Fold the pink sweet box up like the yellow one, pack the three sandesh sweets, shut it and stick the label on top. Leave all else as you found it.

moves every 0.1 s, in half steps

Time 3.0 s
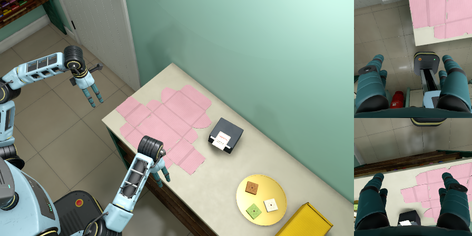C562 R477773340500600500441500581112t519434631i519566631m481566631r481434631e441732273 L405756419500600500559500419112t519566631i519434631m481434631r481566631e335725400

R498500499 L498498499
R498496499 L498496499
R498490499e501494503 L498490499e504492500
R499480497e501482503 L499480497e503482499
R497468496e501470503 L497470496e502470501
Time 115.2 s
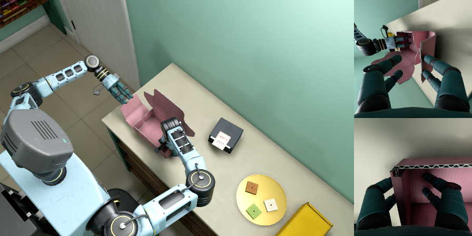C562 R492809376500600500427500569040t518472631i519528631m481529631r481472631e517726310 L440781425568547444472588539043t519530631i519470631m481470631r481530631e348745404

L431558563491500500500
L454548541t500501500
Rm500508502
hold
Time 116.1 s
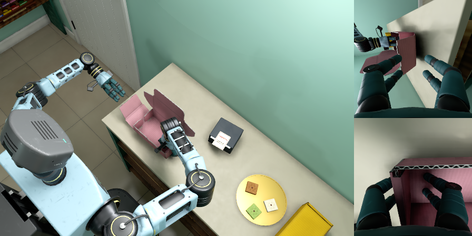C562 R492809376500600500427500568040t518472631i519528631m481528631r481472631e517726310 L430790435568544442472589535044t519530631i519470631m481470631r481530631e352747405

L541558460502500510500
L556542448495500504500
Rm500507501 L560524445492500498500e517522489
L556510448492498494500e513520489
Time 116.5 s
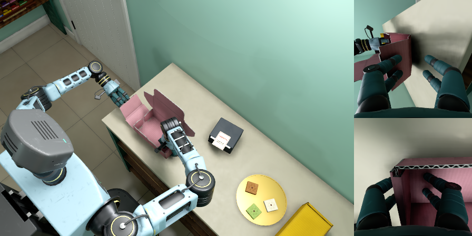C562 R492809376500600500427500568040t518472631i519528631m481528631r481472631e517726310 L438799427566547442467588535044t519530631i519470631m481470631r481530631e355751403

L553504451492500489500e511518488
L549498453494500490500
L544488458497500489500
L538474461500500491500
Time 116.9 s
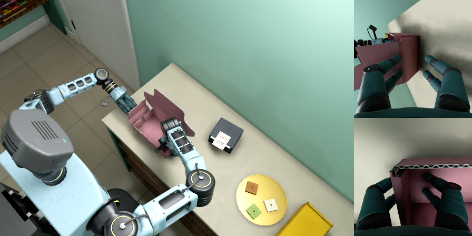C562 R492809376500600500427500569040t518472631i519528631m481528631r481472631e517726310 L446799420568542440472591531044t519530631i519470631m481470631r481530631e357754401

L534462466505500491500
L534458466506500492500
L535460462507500490500i500499501
L539470459510500494500
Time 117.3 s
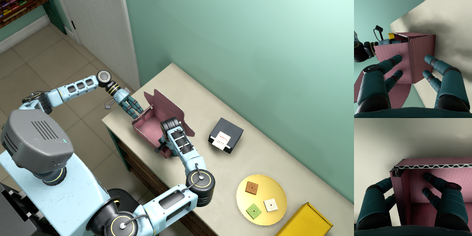C562 R492809376500600500427500569040t518472631i519528631m481528631r481472631e517726310 L453792413571540441477591534043t519530631i519471631m481470631r481530631e355754400

L531488466517498507500i500498501
L522502480523496521500
L513510489529494531500
Ri500508501 L511512492532492534500
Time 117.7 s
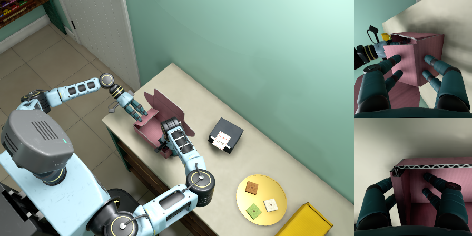C562 R492809376500600500427500569040t518472631i519528631m481528631r481472631e517726310 L457792409567552448469584544046t519530631i519469632m481470631r481530631e354752401

L511512492533492535500
L512514490533492535500i500501499
Rm500506502 L512514490532494534500
L511516492532494534500i500501500
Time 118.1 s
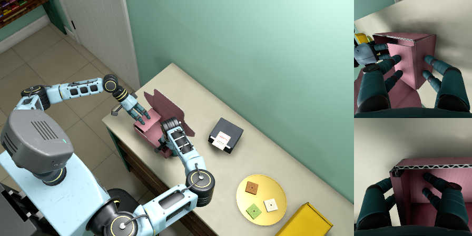C562 R492809376500600500427500569040t518472631i519528631m481528631r481472631e517726310 L459794407556574463451565558045t519530631i519469631m481470631r481530631e355749405

L509518491533492535500i500501500
L508522493536492535500
Ri500508502 L508522493537492533500
L507522495538492531500i500502500
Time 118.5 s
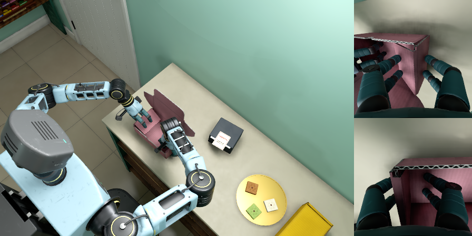C562 R492809376500600500427500568040t518472631i519528631m481528631r481472631e517726310 L460798406542588480438544565045t519530631i519469631m481470631r481530631e362748407

L507520499539490529500
L508518502541490526500
L507516504543490522500
L507514504540490518500i500502501
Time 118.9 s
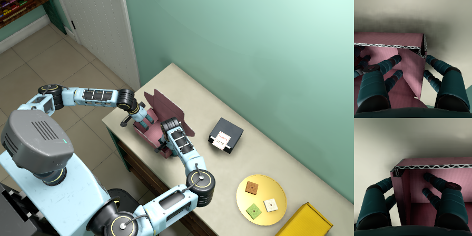C562 R492809376500600500427500568040t518472631i519529631m481528631r481472631e517726310 L461801407525596507429514569045t519530631i519470631m481470631r481530631e371750407

L505510503529492513500
hold
hold
Ri500507501 Li500501500
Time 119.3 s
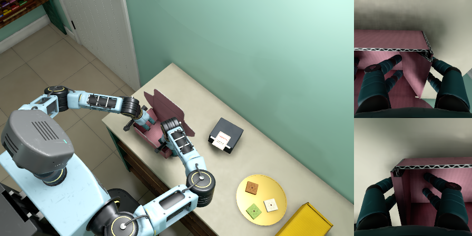C562 R492809376500600500427500568040t518472631i519529631m481529631r481472631e517726310 L462802407520596520426501567044t519530631i519470632m481470631r481530631e375751406

Rm500505501
hold
Li500501499
hold
L497502501
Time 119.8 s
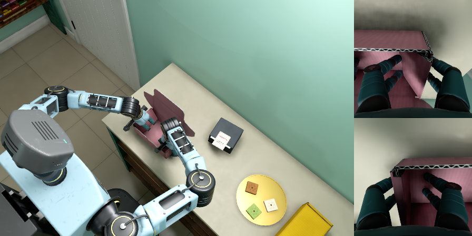C562 R492809376500600500427500568040t518472631i519528631m481528631r481472631e517726310 L461803407519596520426501567044t519530631i519470631m481470631r481530631e375751406

Ri500507501
hold
hold
Rm500505501 L502502505509500491500t500495500i500501500m500505500r500495500
Ri500506501 L501502512520500483500i500500501
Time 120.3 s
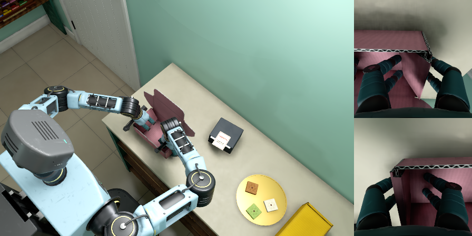C562 R492809376500600500427500568040t518472631i519528631m481528631r481472631e517726310 L461803408520596521426501567043t519529631i519470631m481471631r481529631e374751406

L503500515526500475500t500495500i500500501r500495500
L502500517529500474500t500495500i500501500m500505500r500495500
Ri500506502 L502500517529500474500t500495500i500501499r500495500
L502500517529500474500t500495500m500504500r500495500
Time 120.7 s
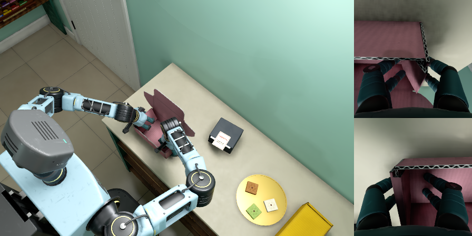C562 R492809376500600500427500569040t518472631i519528631m481528631r481472631e517726310 L462803411534587536426501567038t519522631i519468631m481477631r481523631e369752406

L503500515527500474500t500495500m500504500r500495500
L502500517527500474500t500495500i500501500m500504500r500495500
Rm500504501 L502500514529500474500t500495500i500501500m500501500r500495500
L501500516528500476500t500495500i500501500m500499500r500495500
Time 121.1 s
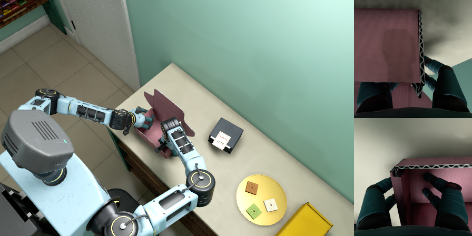C562 R492809376500600500427500569040t518472631i519528631m481528631r481472631e517726310 L463802414546574549426501568033t519516631i519467631m481479631r481517631e364753404

L501500512520500483500t500495500i500501500r500495500
Lt500495500i500501500r500495500
Lt500495500i500501500r500495500
L501502503501498498500t500495500i500501500r500495500
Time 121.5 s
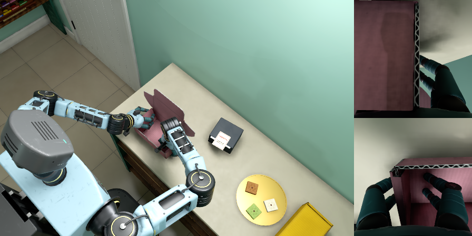C562 R492809376500600500427500569040t518472631i519528631m481528631r481472631e517726310 L463802415551566555426501568030t519511631i519464631m481478631r481511631e362754403

Lt500501500i500501500r500495500
Ri500506502m500504502 Lt500495498i500507499m500507498r500494497
L501504503t500487494i500522496m500521493r500482491
Lt500479489i500535490m500532486r500472482
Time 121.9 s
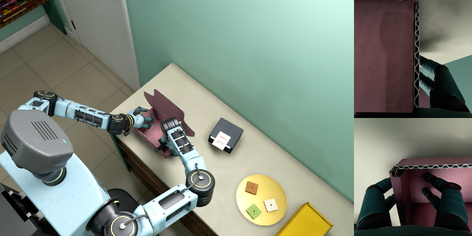C562 R492809376500600500427500569040t518472631i519528631m481528631r481472631e517726310 L463802415551566555426501567026t519509631i519467631m481479631r481508631e362754402

L500504500t500478487i500536488m500534483r500469479
L501504498i500530489m500532483
Rm500505501 L501504498i500526490
Ri500507501 Lr500472481
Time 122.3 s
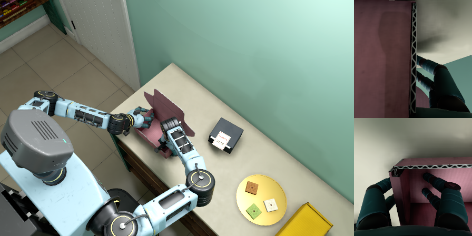C562 R492808377500600500427500568039t518472631i519527631m481527631r481472631e517726310 L463802416550566555426501567015t518506629i519475630m481482630r481505629e362754402

hold
hold
L502510496504502502500
L503516495508502506500t501486492i500518493m500526487r500478486
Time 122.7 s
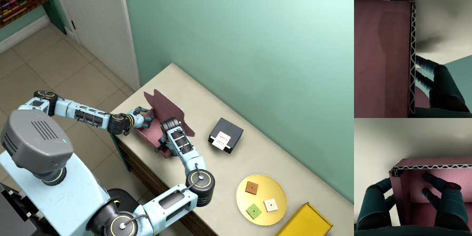C562 R492809376500600500427500569039t518472631i519528631m481528631r481472631e517726310 L463802416550566556426500567014t518505629i519475630m481482630r481505629e362754402

L503524495511500510500t501489495i500513496m500522490r500482490
L503528495511500510500t500490495m500518492r500484491
Ri500507501m500506501 L503530495510500507500t500492496i500510497m500515494r500486492
Lt500494497i500505498m500513495r500488493
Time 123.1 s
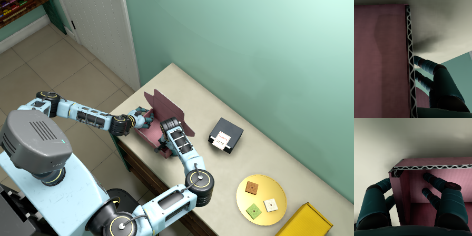C562 R492809376501600500427501569039t518472631i519528631m481528631r481472631e516726310 L463803416546567558426493567008t518504628i519480629m481484629r481505629e365755402

Lt501495498i500501500m500510496r500489494
Lt501496498i500499500m500509496r500489495
Lm500508497r500489495
Ri500507502 Lt501496498i500498500r500490495
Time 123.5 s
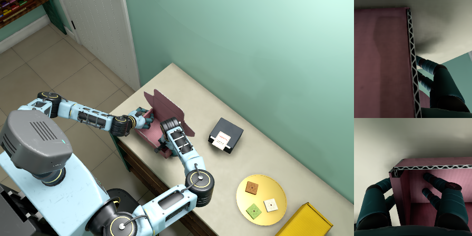C562 R492809376501600500427500569040t518472631i519528631m481528631r481472631e516726310 L463804416545568559426491567007t518504629i519481628m481485629r481506629e366755402

L505518496505502494500t500492497i500504499m500513495r500484493
L504516497504502493500t500485492i500516494m500523488r500475484
L504512497503502490500t500483490i500520492m500526485r500471481e496498500
L504508497
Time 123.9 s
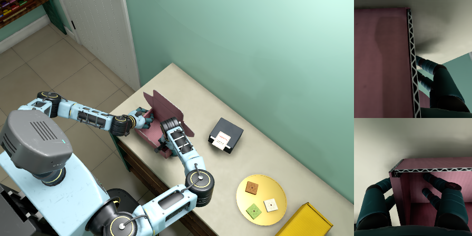C562 R492809376500600500427500569040t518472631i519528631m481528631r481472631e516726310 L463804416545568558426492567004t518504629i519484628m481486629r481506629e365755402

Ri500508502 L504504497503502490500
L504500497501502489500
L505498496
L505496496
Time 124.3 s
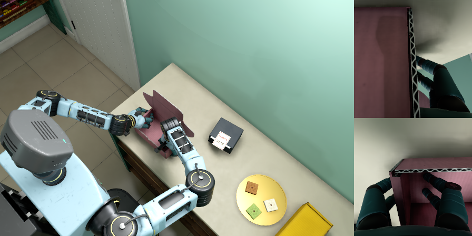C562 R492809376500600500427500569040t518472631i519528631m481528631r481472631e517726310 L463804416546568557426494567004t518504629i519484628m481486629r481505629e365754403

hold
hold
L503504495505502496500
L503512495506502497500t500487493i500510496m500521489r500477486
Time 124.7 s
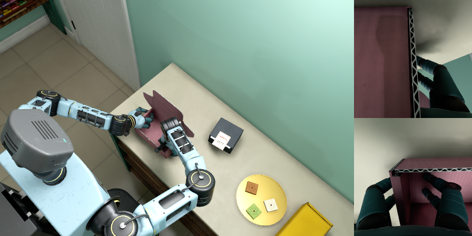C562 R492809376500600500427500568040t518472631i519528631m481528631r481472631e517726310 L463804416546567557426494567004t518504629i519484628m481486629r481505629e365754403

L503518495507502499500t500489495i500506498m500517492r500481489
L505524496509502500500t500491496i500503499m500514494r500484491
Lt500493497i500501500m500512495r500486493
Rm500506501 Lt500494497i500499500m500510496r500487494
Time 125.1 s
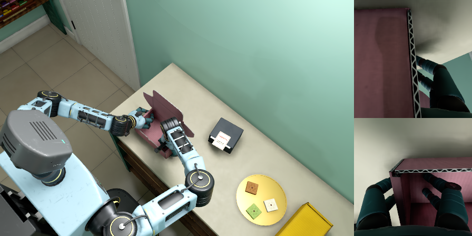C562 R492809376500600500427501569040t518472631i519528631m481528631r481472631e516726310 L463804416545568558426491567005t518504629i519483628m481486629r481506629e366754403

Li500499500m500509496r500488494
Lt501495498i500498501m500508497
Lr500489495
Lt501493497i500502499m500511496r500486493
L504518497505500494500t500486492i500514494m500521489r500476485
L504514497505500491500t500483489i500519491m500526485r500472481
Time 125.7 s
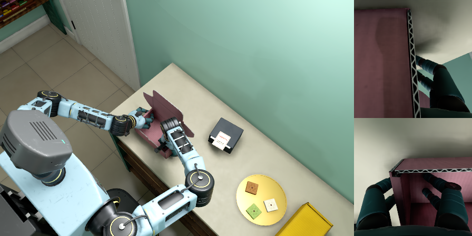C562 R492809376500600500427501569040t518472631i519528631m481528631r481472631e516726310 L463804416545568558426491567004t518504629i519484628m481486629r481506629e366754403

L504510497503500490500t500483490r500472481
L502506496503500490500
L502500496503500490500
L503496495503502490500
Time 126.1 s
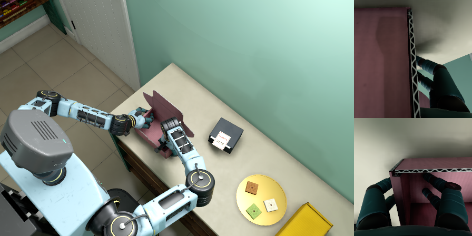C562 R492809376500600500427500569040t518472631i519528631m481528631r481472631e517726310 L463804416546568557426494567004t518504629i519484628m481486629r481505629e365754403

L503496495503502490500
hold
Ri500509501m500506502
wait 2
L505504496505502496500t500487492i500511496m500521489r500477486
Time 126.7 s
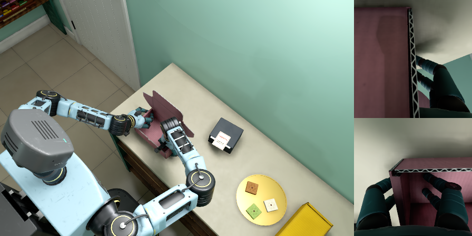C562 R492809376500600500427500568040t518472631i519528631m481528631r481472631e517726309 L463804416547567557426495567004t518504629i519484628m481486629r481505629e364754403

Rm500507502 L505508496t500489494i500506498m500517492r500481489
L503514495506502497500t500491496i500503499m500514494r500484491
L503520495508502497500t500493497i500501500m500512495r500486493
L503524495t500494497i501500500m500511496r500487494
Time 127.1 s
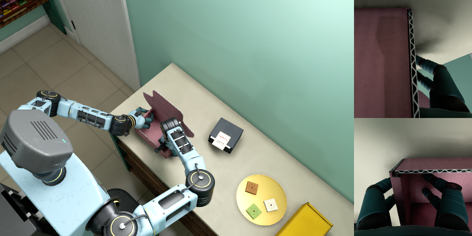C562 R492809376501600500427501569040t518472631i519529631m481528631r481472631e517726310 L463804416546568557426493567005t518504629i519483628m481485629r481506629e365754403

L503528495507502499500t500494497i500499500m500509496r500488494
Ri500507501 L504530497508500497500i500498500r500488494
Lt500495498m500508497r500489495
Li500498501m500507498
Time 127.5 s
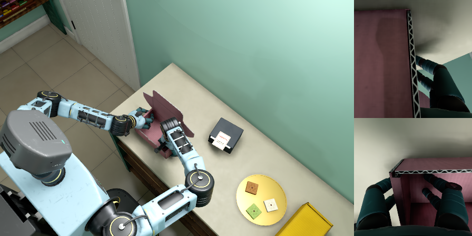C562 R492809376501600500427501569041t518472631i519529631m481528631r481472631e516726310 L463804416545568558427491567007t518505629i519481628m481486629r481506630e366754403

Lr500490495
L504528497
Ri500506502 Lt501496498i500499500
L503528499511500497500m500506498
L503526499514500498500
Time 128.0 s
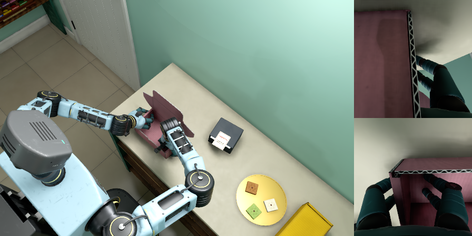C562 R492809376501600500427501569040t518472631i519529631m481528631r481472631e516726310 L463804415545569557427492568009t518505629i519480629m481486629r481507630e366754403

Rm500507501 L500526500516500499500
L500526500516498499500
L500526500517498502500
Ri500505501 L499526502517498502500
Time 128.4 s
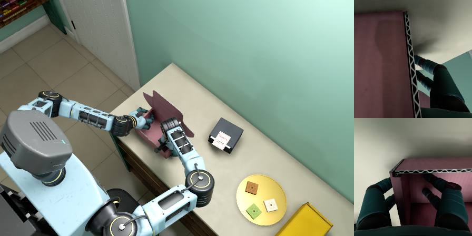C562 R492808376500600500427500569041t518472631i519529631m481528631r481472631e516726310 L463804415542569559428486568009t519504629i519479629m481486629r481507630e367755402

Lr500490496
L500526500
hold
L500528500
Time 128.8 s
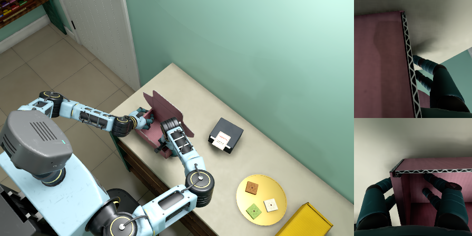C562 R492809376500600500427500569041t518472631i519529631m481528631r481472631e516726310 L463804416541569560428484568008t519503628i519479629m481486629r481507630e368755402

Ri500504501m500506500
hold
hold
R499482493m500504501e506480501
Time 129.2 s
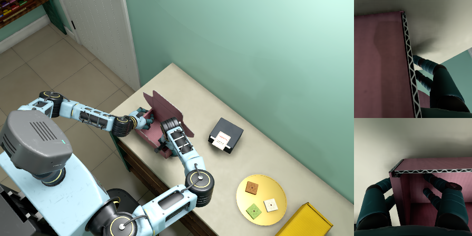C562 R492809376500600500427500569040t518472631i519529631m481530631r481472631e516726310 L463804416541569560428484568008t519503628i519479629m481486629r481507630e368755402

R499448488
R502416488i500501501m500500501
R503402486i500497499m500496499
R502400488i500496499
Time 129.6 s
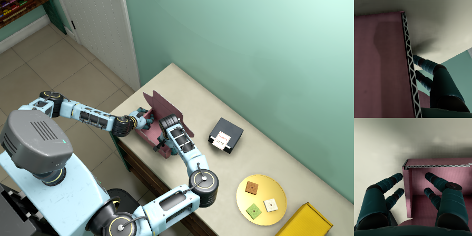C562 R492799374501600499427502569044t518472631i519532632m481533632r481472631e520720308 L463804416541569559428484568008t519503628i519479629m481486629r481507630e368755402

R502406492m500496499
R502434496m500498500
R503466499
hold
